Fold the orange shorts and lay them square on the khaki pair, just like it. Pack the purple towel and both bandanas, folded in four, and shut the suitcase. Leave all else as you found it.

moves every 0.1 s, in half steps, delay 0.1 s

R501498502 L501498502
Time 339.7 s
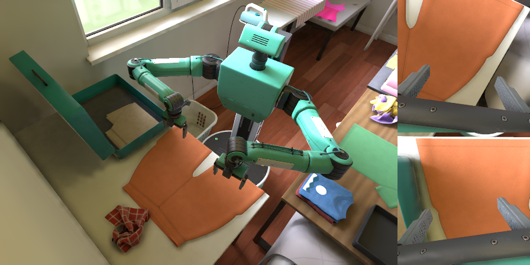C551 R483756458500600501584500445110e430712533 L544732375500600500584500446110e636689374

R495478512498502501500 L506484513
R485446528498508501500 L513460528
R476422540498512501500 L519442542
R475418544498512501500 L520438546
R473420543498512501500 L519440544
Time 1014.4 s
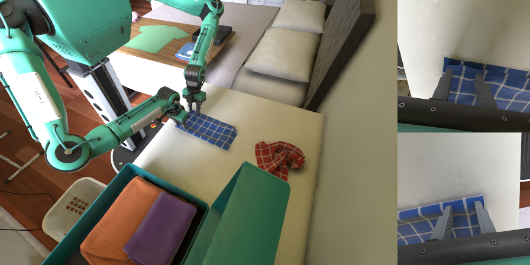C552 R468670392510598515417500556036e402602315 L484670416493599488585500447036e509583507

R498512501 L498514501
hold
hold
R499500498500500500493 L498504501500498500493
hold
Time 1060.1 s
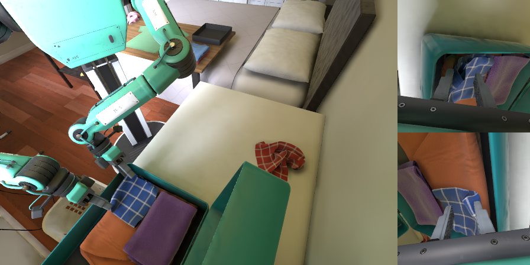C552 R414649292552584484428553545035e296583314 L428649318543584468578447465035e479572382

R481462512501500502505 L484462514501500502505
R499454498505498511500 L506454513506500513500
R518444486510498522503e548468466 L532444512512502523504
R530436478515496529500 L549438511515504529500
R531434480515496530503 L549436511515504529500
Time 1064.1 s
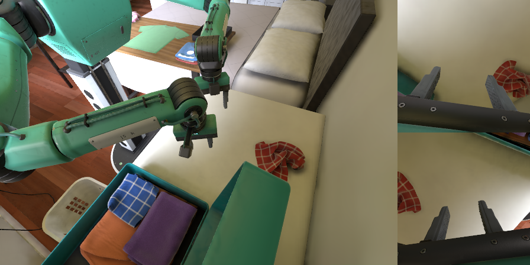C552 R494618327509599512400509498049e400566294 L508620371506599485598497519077e514562472

L562512486490474502500e498508495
L550512480495472498505
L542512477497470497500
L541512478497470497500
L543512479496468495500
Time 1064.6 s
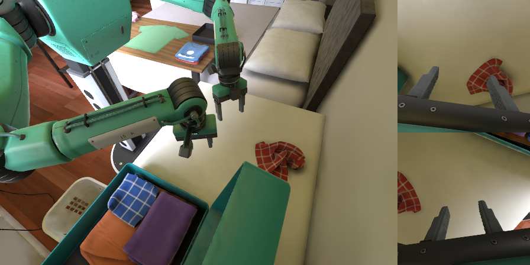C552 R494618327509599512400509498049e400566294 L524625366510597480589500546082e513565470

L542510477496468495505
L545510478497470497500
L543510479497470497500
L543512479496470495500
L543512479496470495504e483500455
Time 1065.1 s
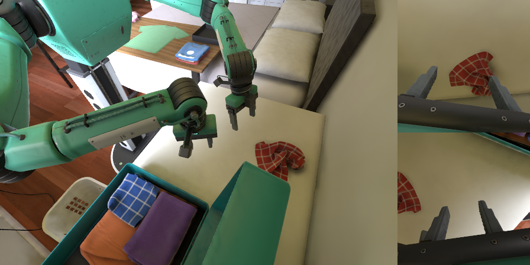C552 R494618327509599512400509498049e400566294 L536628360519597482573499569087e510566463

L545510478497470497500e479498452
L543510479497468497503e476502449
L543512479497468497500e471504445
L540510481496472495500e471502445
L524504490497482497500
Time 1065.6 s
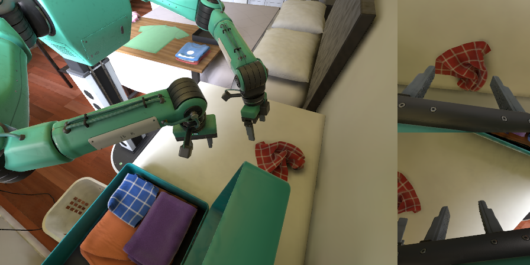C552 R494618327509599512400509498049e400566294 L547632354525596485553500585094e505567451

hold
hold
hold
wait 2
L499496503
hold
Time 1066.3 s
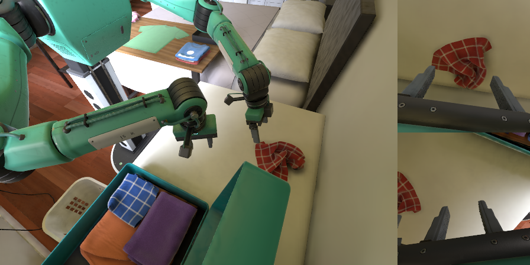C552 R494618327509599512400509498049e400566294 L550633352527595486546500589094e503567447

L497496503
hold
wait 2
L514504522500514500500
L528510540503528501500
L537514554503534501500
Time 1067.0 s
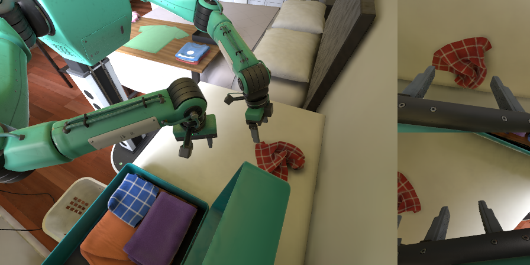C552 R494618327509599512400509498049e400566294 L551633353527595485549500587094e503567449

L533514551501534502500
L532516549502532504500
L533516547502532504500
L534514548501534502500
L532514549501534502500
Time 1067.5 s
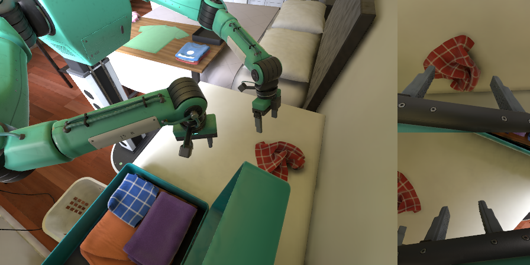C552 R494618327509599512400509498049e400566294 L560637365520596480571500571094e508570459

L532514549503534501500
L531514545503530501500e502500505
L520508531501520502500
L506500513500508500500
hold
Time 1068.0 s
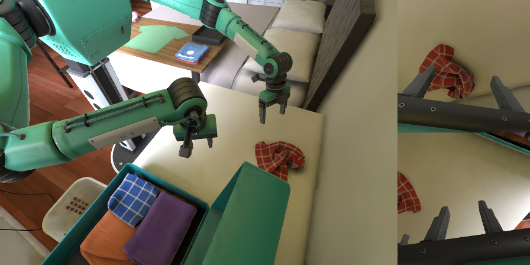C552 R494618327509599512400509498049e400566294 L569641376512597477588500547094e509571465

hold
hold
hold
Re505504502 Le498504490
R499496503e507508501 L499496503e499508492
Re507512501 Le499510494
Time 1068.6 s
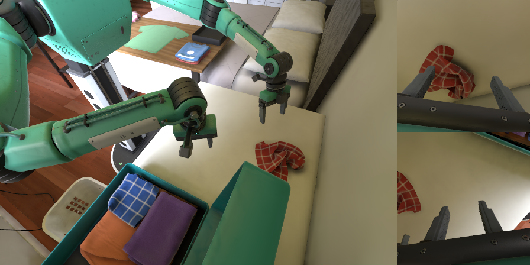C552 R494618327509599512400509498049e400566294 L569641377512597477589500546094e509571465

Re507514501 Le502512495
Re507516501 Le503514497
Re507518501 Le503516497
Re507520501 Le503518497
Re509522500 Le503520497
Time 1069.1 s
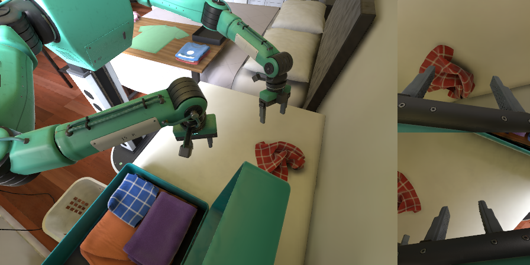C552 R494618327509599512400509498049e401570294 L569641377512597477589500546094e511574467

R498496501e509524500 Le504522498
Re509524500 Le504522498
Re509524500 Le503524497
Re510524502 Le503524497
Re510526502 Le503522497
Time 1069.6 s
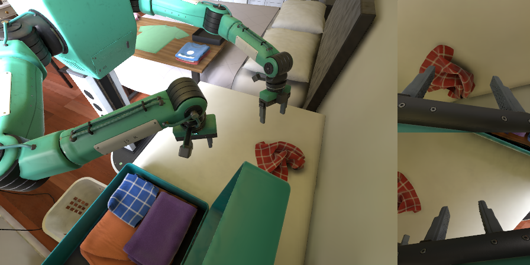C552 R494618327509599512400509498049e401575293 L569641377512597477589500546094e513579469

Re512526501 Le502522495
Re512524501 Le502524495
Re512526501 Le502524495
Re512528501 Le502526495
R497498503e512528503 Le501526493
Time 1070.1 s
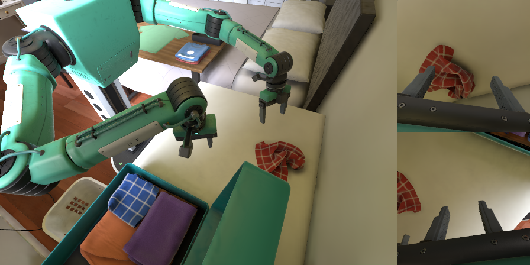C552 R494618327509599512400509498049e403582293 L569641377512597477589500546094e514585470

Re512526503 Le501524493
Re512526503 Le501524493
Re512526503 Le500526491
R498498501e511522504 Le499522492
R498500501e511518504 Le499518492
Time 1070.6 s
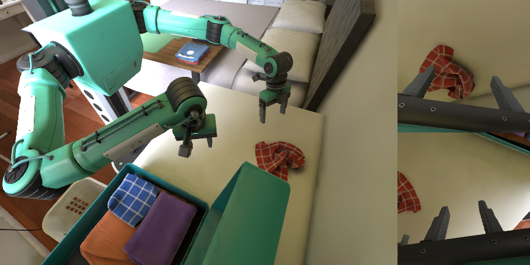C552 R494618328509599512400509498049e404588293 L569641377512597477589500546094e515591470

Re511514504 L499498503e499514492
R499500503 Le499512492
hold
Re508508503 Le498510490
hold
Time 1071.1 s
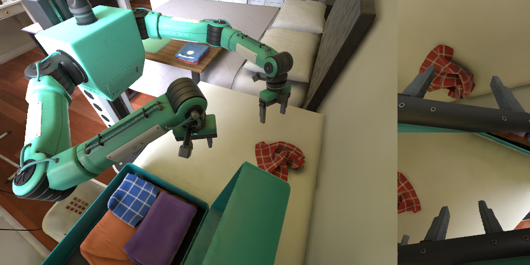C552 R494618327509599512400509498049e405592293 L569641377512597477589500546094e515594470

hold
hold
hold
L496500502
L494500496 B501500502
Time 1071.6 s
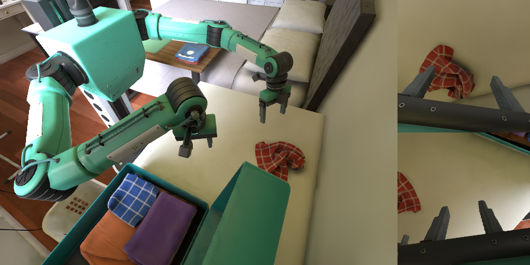C552 R494618327509599512400509498049e406592294 L569641377512597477589500546094e515595470

L491500489500502500500 B502500505
L485498480500504500500 B503500510
L478498470500506500500 B503500513
L472498462500506500500 B504499516
L468498457500508500500 B506499519
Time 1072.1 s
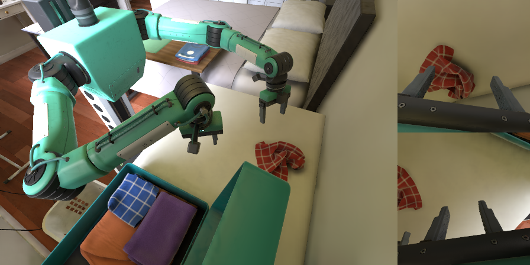C552 R499618331508599513401509495049e410593294 L569641377512597477589500546094e515595470

L465498454500508500500 B507499521
L466500452500508500500 B506500522
L466500452500508500500 B506500522
L464496452497510499500 B506500521
L468496457497508499500 B506499520
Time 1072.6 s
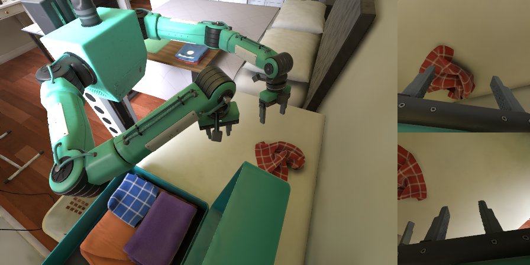C552 R510618339507599513401509488049e424593295 L569641377512597477589500546094e513595468

L472500462500508500500 B505499518
L476498469 B505499515
L479498477500504500500e492492473 B504500511
L487498486e494494481 B502500508
L494498496
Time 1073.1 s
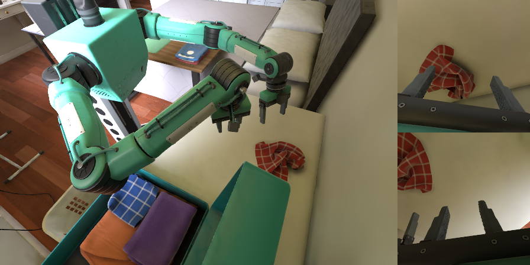C552 R518618344507599514402509483049e436592297 L569641377512597477589500546094e511595468

hold
L496496502
L499498503
hold
hold
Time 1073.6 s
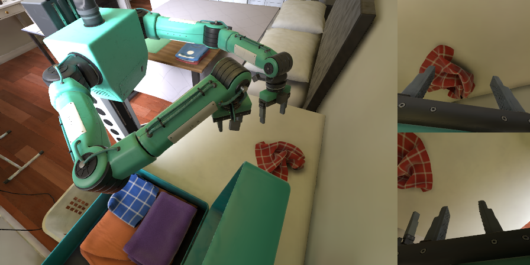C552 R518618345507599514402509482049e437593298 L569641377512597477589500546094e511595468

hold
hold
R506504493495494498500 L493500503503512497497
R513510485490486498500 L488502503508526494500
R516514482488484499500 L486502502510532493496
R518514481488484497500 L486502502510532493500
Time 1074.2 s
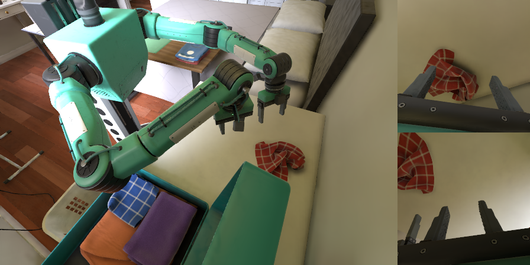C552 R520619343507599510404509475049e437592298 L567642377512597479593496536087e511595468

R518514481488484497500 L484502503509530492500
R518512481488484497497 L484502503511530491497
R516514482488484497497 L486502504512530493500
R516514482488484497500 L486502502510532493497
R518514481488484497500 L486502502510532493500
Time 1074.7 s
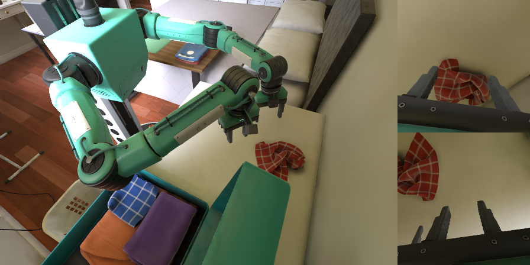C552 R525624338509600500408508461046e439592299 L564643377514598486599487508081e511594466

R518512481488484497500 L486502504510530493497
R518512481488484497500 L486502504510530493500
R516512482488484497500 L486502504510530493497e498490495
R516514482488484497500 L486502502510530493500e497494493
R518514481488484497500 L488500503509532492497e499496494
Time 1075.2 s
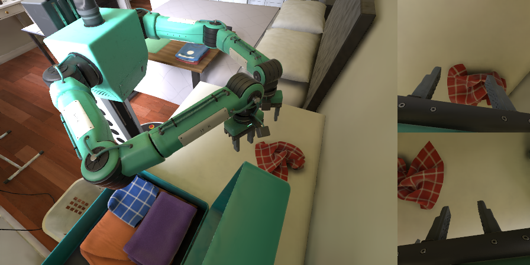C552 R530628332512599491415505447046e440592300 L561644377516598491596482478075e511593466

R519512483488484497500e507496506 L487502501509532492500
R519512483488484497497e507496506 L488500503510530493497
R518508481488484497500 L486500502510530493500
R516514482489484496500 L486504502512530493497
R520516487491486495500 L493506499509532492500
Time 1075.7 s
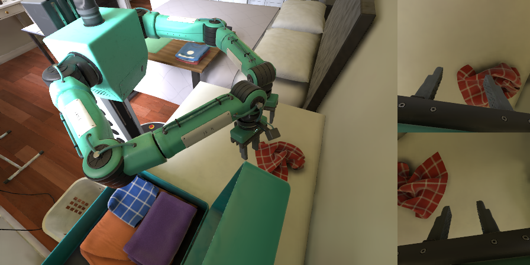C552 R535632327516597482424501435043e441592301 L558645377521598495584479451066e511591466

R523518492493490494500 L498506496508532492496
R524518496496492495500 L501508497508532492500
R523518497496492495500 L500510496508532492500
R523518497495492493500 L499510494505532491500
R522518495495492493500 L500508496505530491497
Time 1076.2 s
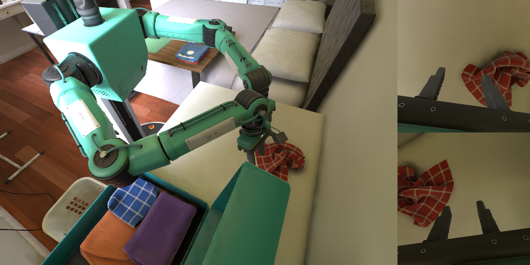C552 R542637324522595479431500428043e443594302 L558647375526596496565479427062e510591465

R524518494497490493500 L500508496508530492500
R524518496497490493500 L499508494508532492500
R522518495496492495500 L499508494508532492500
R523518497496492495500 L500508496505532491496
R523516499495490493500 L500508496505532491500
